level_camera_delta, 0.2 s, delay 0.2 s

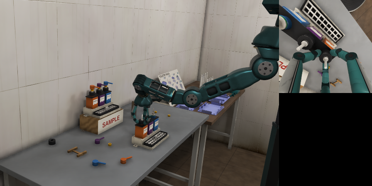R 49 569 1443, 0 100 0, -31 0 -95, 30, tips 0 -22 152, 20 11 152, -22 13 153. Base. Camera 702, 2 28 96, 100 -6 0

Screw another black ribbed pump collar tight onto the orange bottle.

R500499501500501500506t500496500i503502500m497502500 B500500500
